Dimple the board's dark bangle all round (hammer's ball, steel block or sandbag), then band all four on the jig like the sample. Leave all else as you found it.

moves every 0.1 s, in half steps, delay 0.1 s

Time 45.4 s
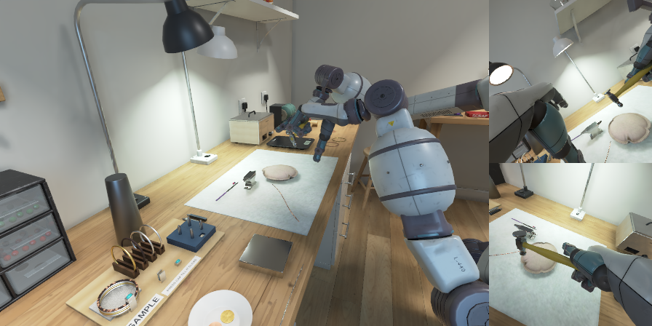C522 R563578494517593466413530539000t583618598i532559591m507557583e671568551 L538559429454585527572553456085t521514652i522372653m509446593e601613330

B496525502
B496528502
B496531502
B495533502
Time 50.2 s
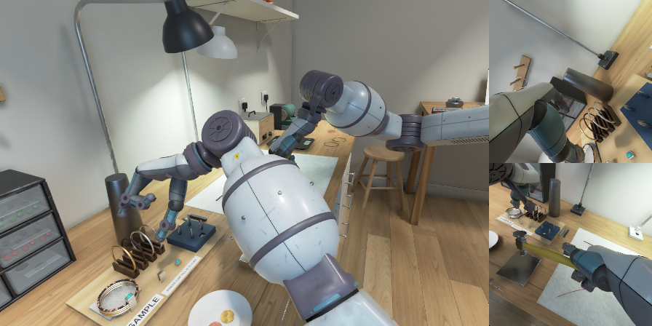C522 R531578403518593467412530536000t583618598i532559591m507557583e637567464 L443575359456581462586527457055t522493653i522390654m508446592e548585280

L455536519
L472528513
L487516506
L497506502
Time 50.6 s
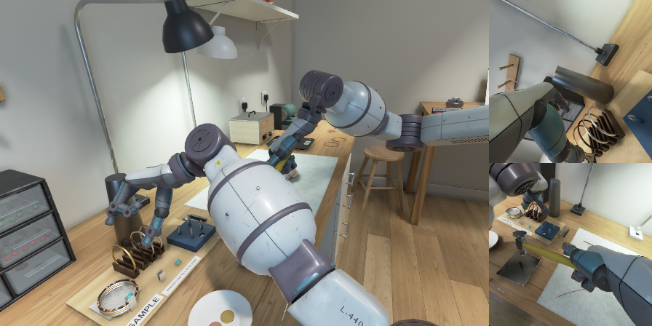C522 R531578403518593467412530536000t583618598i532559591m507557583e637567464 L435581362457580459587526458056t522494653i522390654m508446593e547582287

hold
hold
L501522497502502499500
L501542494
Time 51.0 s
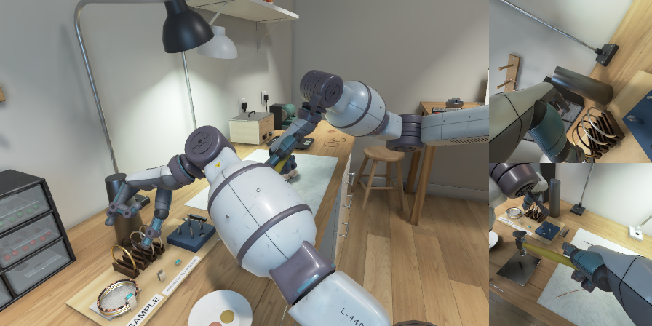C522 R532578403518593467412530536000t583618598i532559591m507557583e637567464 L435582362456580460587527458056t522494653i522390654m508446593e547582287

L501552494502502499500
L501542497
L502534499502500499500
L502530499e505508492
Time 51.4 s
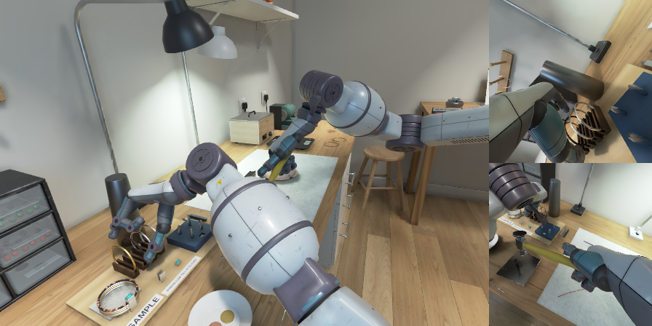C522 R531578403518593467412530536000t583618598i532559591m507557583e637567464 L435591362456581461586526457056t522494653i522390654m508446593e549586286

L500520500
hold
hold
hold
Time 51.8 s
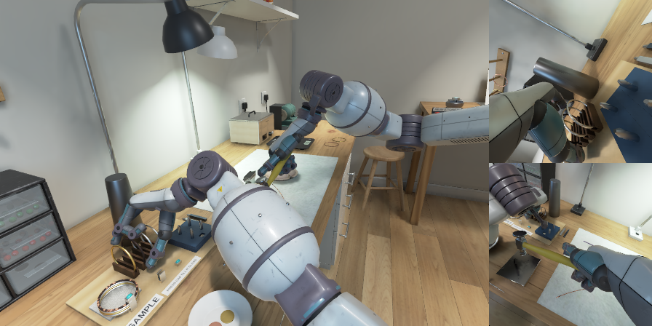C522 R531578403518593467412530536000t583618598i532559591m507557583e637567464 L435595362456581461586526457056t522494653i522390654m508446593e549587285

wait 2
Lt500494500i500505500
Lt500493500i500507500
Lt500493500
Lt500494500i500506500
Lt500495500i500506500
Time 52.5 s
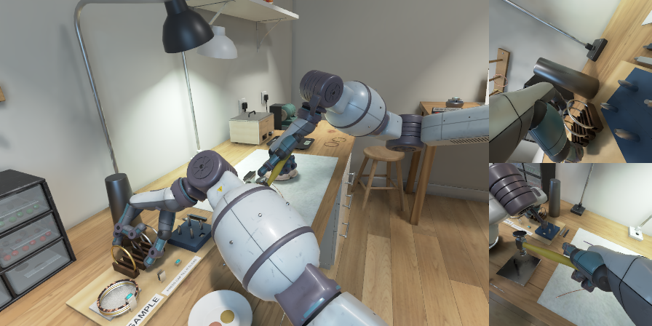C522 R532578403518593467412530536000t583618598i532559591m507557583e637567464 L435595362456581461586526457047t522488653i522396654m508446593e549587285

Lt499500500i500502500
Lt500496500i500505500m500500498
Lm500501496
Lt500494500i500505500
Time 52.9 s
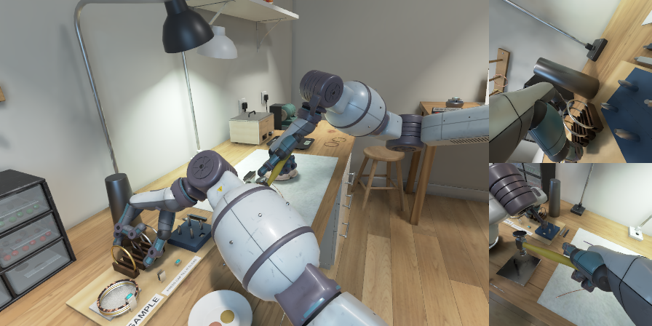C522 R531578403518593467412530536000t583618598i532559591m507557583e637567464 L435595362456581461586526457046t521487653i522397654m508446593e549587285

Li500505500m500500496
Lm500500496
Lt501494500m500500496
Lm500500497
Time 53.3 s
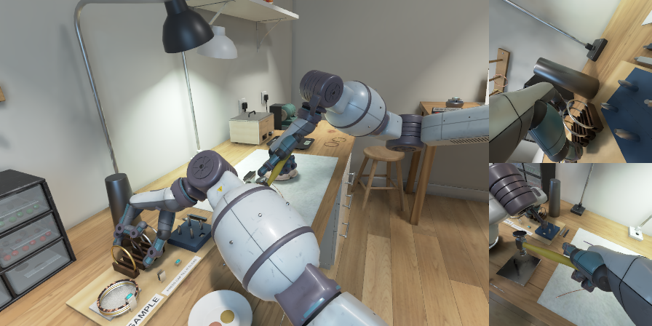C522 R531578403518593467412530536000t583618598i532559591m507557583e637567464 L435595362456581461587526457044t521487653i521398654m508446588e549587285

L500496500
L500482500
L500462500t500495500m500499499
L502440499
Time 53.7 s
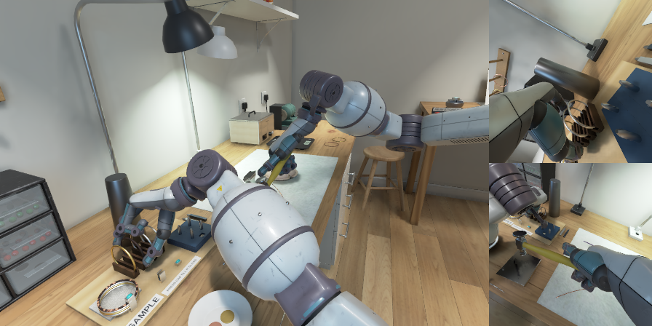C522 R531578403518593467412530536000t583618598i532559591m507557583e637567464 L435594361456581461587526457044t522486653i521398654m508446584e549587285

L510430496
L534430486
L561438473
L583454462505498497500e507522448
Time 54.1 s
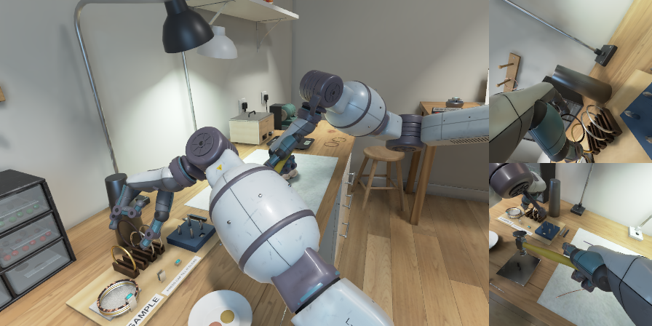C522 R531578403518593467412530536000t583618598i532559591m507557583e637567464 L438581361456581461586526457045t522487653i521398654m508445583e547583285

L593468463514494496500e513530449
L585486473524490492500
L568498488530488491500
L554506496534486490500
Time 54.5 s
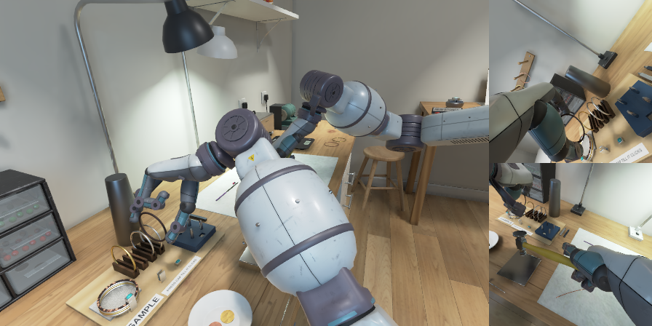C522 R532578403518593467412530536000t583618598i532559591m507557583e637568464 L455574354458585468588529462045t522487653i521398654m508445583e550589275

L550510501536486489500
L550508501536486489500
L550506501537486491500
L550508501537486491500
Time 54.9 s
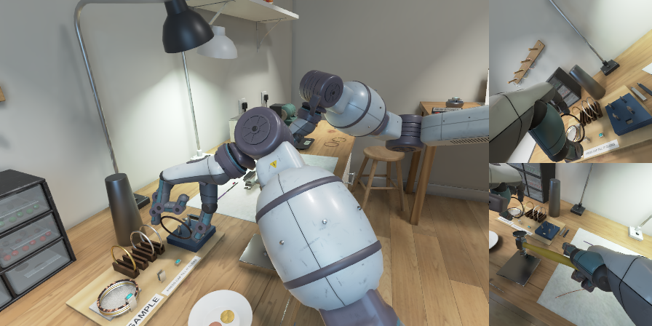C522 R531578403518593467412530536000t583618598i532559591m507557583e637567464 L465575354466593487593530477045t522487653i521398654m508445583e556598275

L548508501537486491500
L548508501536486489500
L549510500534486490500
L549510500535486492500e544544510
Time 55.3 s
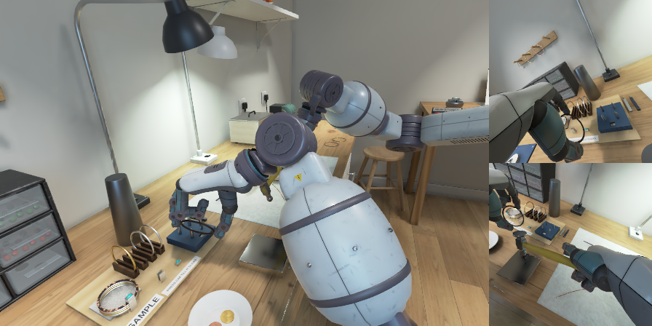C522 R531578403518593467412530536000t583618598i532559591m507557583e637567464 L476577355472596509596528494045t522487653i521398654m508445583e564608278

L549510500535486492500
L549510500537486491500
L550512501537488491500
L549512500535488492500e548540498
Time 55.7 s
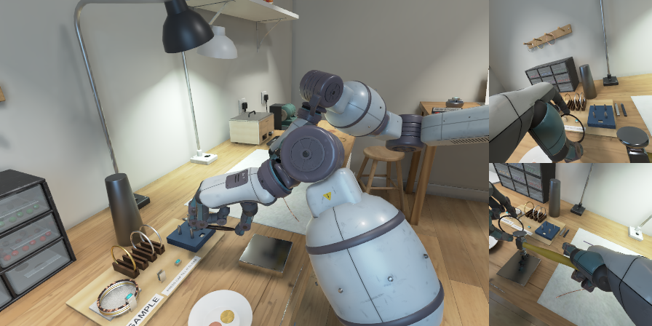C522 R531578403518593467412530536000t583618598i532559591m507557583e637567464 L484578356476593528597523508045t522487653i521398654m508445583e574617280

L549510500534486490500e539532480
L549510500534486490500e544534484
L550512501537488491500e550536485
L554520506535488492500e556538477
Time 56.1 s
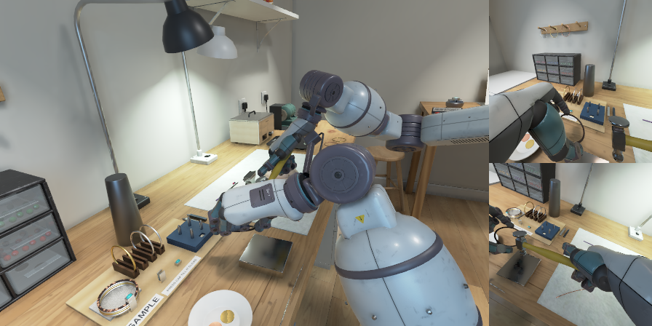C522 R531578403518593467412530536000t583618598i532559591m507557583e637567464 L496580357477583551596512523045t521487653i521398654m508445583e583625279

L553530509531488492500e555534468
L547544518522492493500e549528465
L537554522e541524467
L526550522t499495500i501506500e532518480
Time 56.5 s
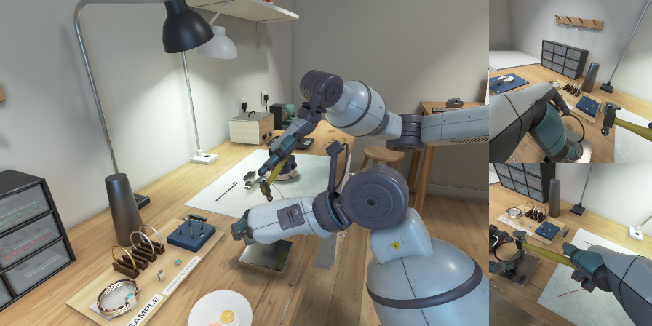C522 R532578403518593467412530536000t583618598i532559591m507557583e637567464 L506585360477572566595501532045t521487653i521398654m508445583e594632273

L518536517500500500500e525514491
L509518511
hold
hold
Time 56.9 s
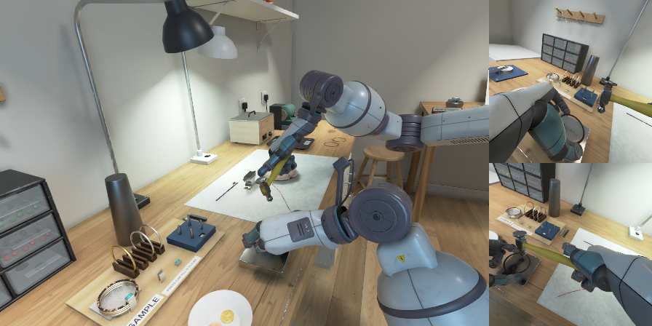C522 R532578403518593467412530536000t583618598i532559591m507557583e637567464 L510593363477571566595501533045t520487653i521398654m508445583e599635270

hold
L500502500
L500506500
L502510499
L501512497
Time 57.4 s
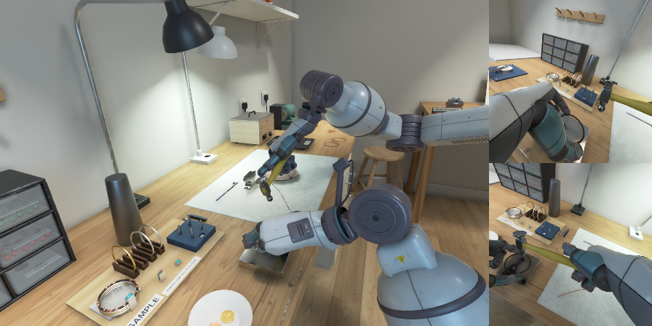C522 R532578403518593467412530536000t583618598i532559591m507557583e637567464 L510593363477571566595501532045t520487653i521398654m508445583e600635270

L499512498
L499510498
L500510500
L500510500
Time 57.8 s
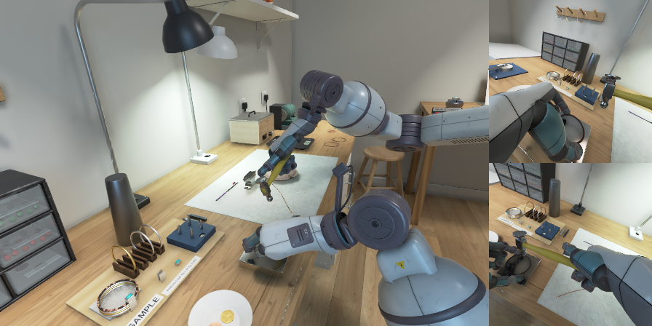C522 R531578403518593467412530536000t583618598i532559591m507557583e637567464 L510596363477571566595501532045t520487653i521398654m508445583e601636269

L500510500502500499500
L502510499t502494500i501505500
L502510499
R500500500500500500500 L500498500
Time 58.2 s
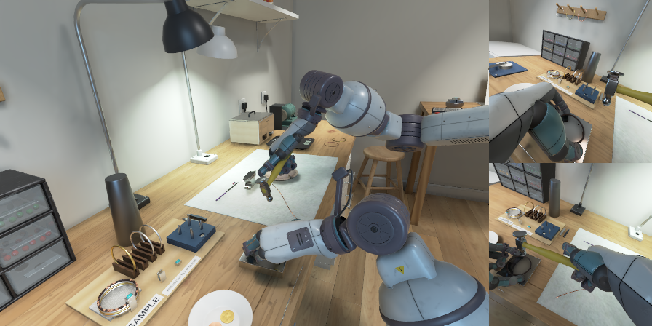C522 R531578403518593467412530536000t583618598i532559591m507557583e637567464 L510598363477571567595500532045t521487653i521398654m508445583e603636269

hold
hold
hold
hold
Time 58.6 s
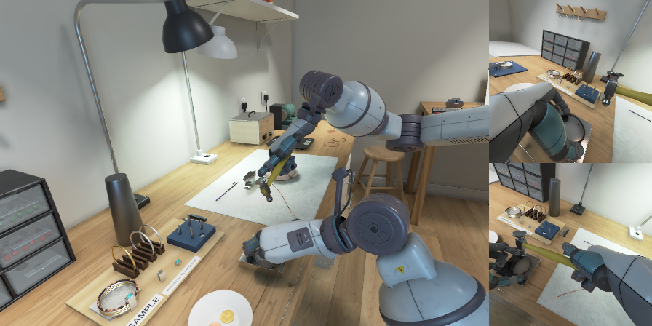C522 R531578403519593467412530536000t583618598i532559591m507557583e637567463 L510597363477571567595500532045t522487653i522398655m508445583e603636269

hold
Lt499496500i500504500
Lt500499500i500501500
Lt500501500i500499500
hold
Lt500501500i500499500
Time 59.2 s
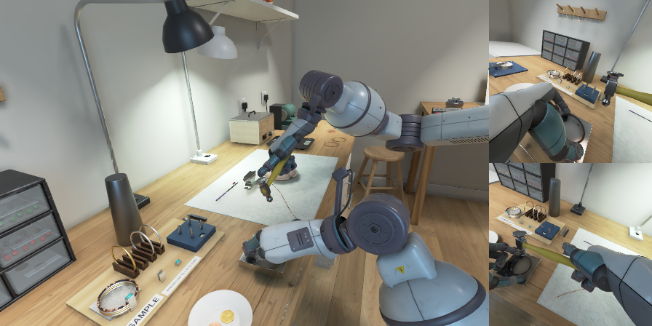C522 R531578403519593467412530536000t583618598i532559591m507557583e637567463 L510597363477571567595500532046t522488653i522397655m508445583e603636269

Lt500501500i500499500
Lt500503500i500497500
Lt500506500i500493500m500500503
Lt500509500i500491500m500501506
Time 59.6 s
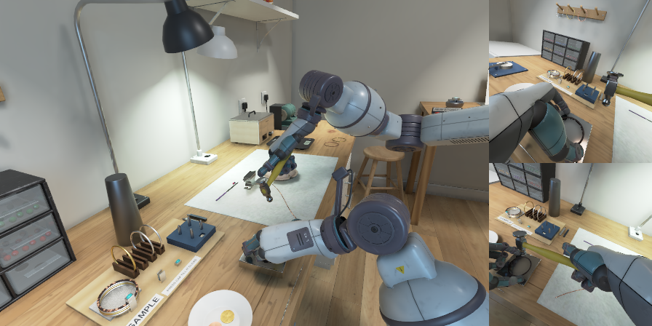C522 R531578403519593467412530536000t583618598i532559591m507557583e637567463 L510597363477571567595500532049t522490653i522395655m508445583e603636269

Lt500511500i500489500m500500507
Lt500511500i500489500m500500506
Lt500512500i500490500
Lt500511499i500491499m500500502
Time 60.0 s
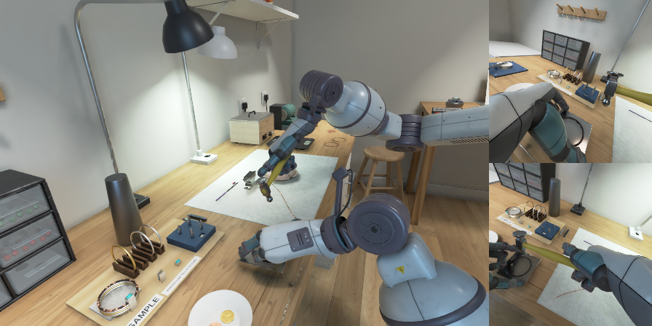C522 R531578403519593467412530536000t583618598i532559591m507557583e637567463 L510597363477571567595500532066t522501653i522383655m508445590e603636269

Lt500509498i500491498m500500501
hold
hold
hold
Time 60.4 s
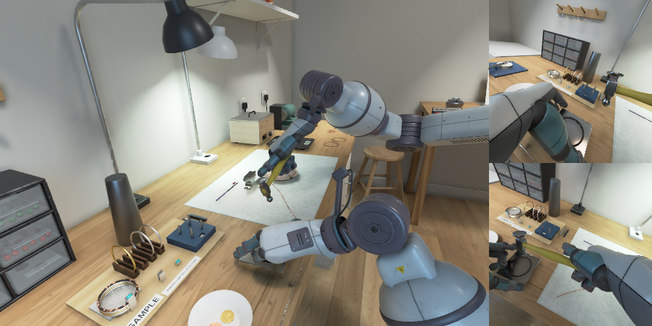C522 R532578403519593467412530536000t583618598i532559591m507557583e637567463 L510597363477571567595500532084t521513652i521371653m508445592e603636269

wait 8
L500490500
R497498499 L504480502
R487498494502492503500 L514476508501500502500
R471498488507484507500 L527482516504500502500e505502508
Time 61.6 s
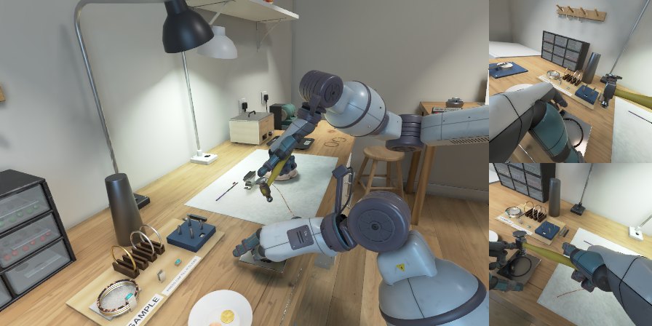C522 R531578403519593467412530536000t583618598i532559591m507557583e637567463 L510596363477571567595500532085t521513652i521370653m508445592e602636270

R454498479512474511500i500500496m500501496 L539492525509498504500e514506496
R444496474513468513500 L550502530509498504500e517506482
R440498472516466514500i500500497m500500498 L555510531509498504500e526512486
R438496473514466515500 L554508532510498505500e536516501
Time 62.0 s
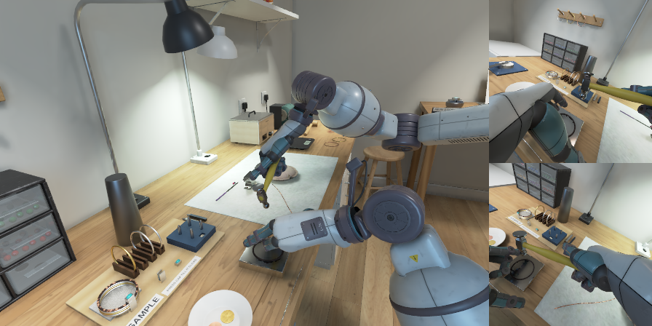C522 R523578400518596477406523523000t583618598i532559591m507557583e631565460 L518594368475567569594500534085t522513652i522370653m508445592e604637269

R440498472514466515500 L546508528509498504500e538516507
R441496473515466516500i500500496 L533506522507498503500e516506495
R441498473515466516500i500500494m500502494 L516502511e500498488
R444502474514468515500 L507502503e496498490
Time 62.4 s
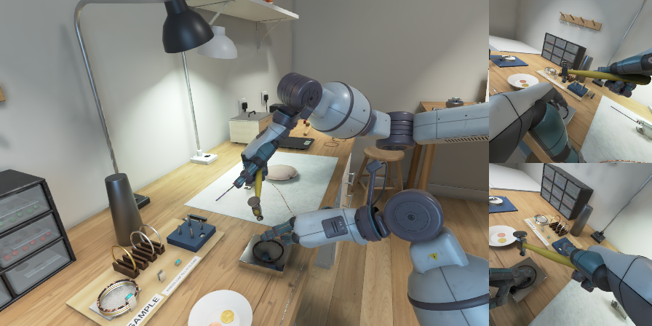C522 R512578395514598490401515505000t583618598i532559591m507557583e622562454 L526595373472563573594501535085t522513652i522370653m508445592e610639269

R468520475510472512500
R494538480508480509500
R520548487503490505500
R528544492m500501495
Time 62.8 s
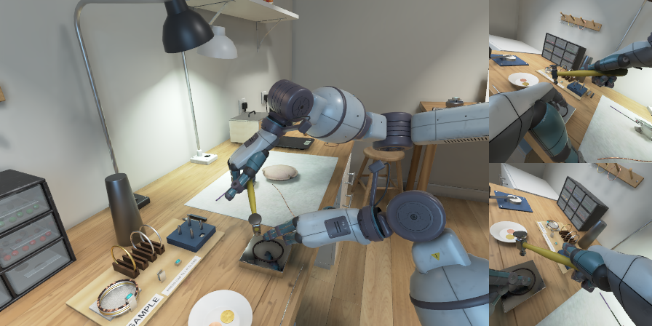C522 R503582390506600502402506483000t583618598i532559591m507557583e619563451 L527595374472562573594501535085t522513652i522370653m508445592e609639268

R523530495i500500497m500501498
R509512499498500501500i500500498
Ri500500496m500501495
R500498500
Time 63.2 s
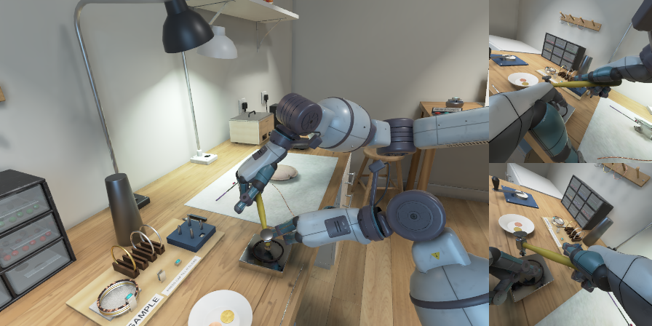C522 R507588389505600503402505482000t583618598i532559591m507556583e623567453 L527595374472562573594501535085t522513652i522370653m508445592e609639268

hold
hold
hold
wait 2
R486504504498498504500
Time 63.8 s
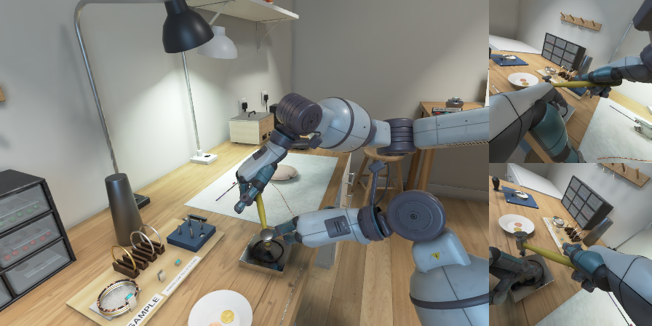C522 R507588389504600503402505482000t583618598i532558591m507556583e623567453 L527595374472562573594501535085t522513652i522370653m508445592e609639268

R474510507496496509500
R466516510496496509500i501500497m500501498
R466516510496496509500
R466516510496496512500i500500495m500502495
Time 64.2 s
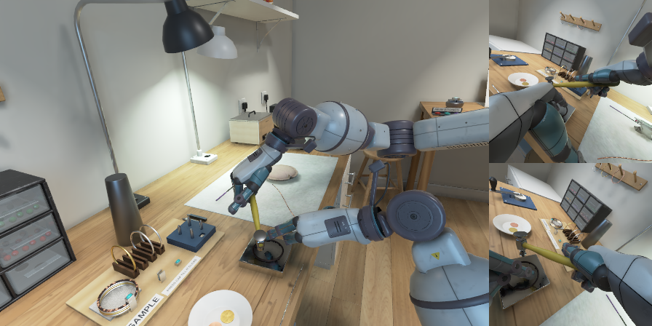C522 R502590391500600502402500480000t583618598i532558591m507556583e623569452 L527595374472562573594501535085t522513652i522370653m508445592e609639268

R466516510496494512500i500500497m500501498e504512500
R466516510496494512500e503510498 L500500500
R469512510497496511500
R480508506497498507500
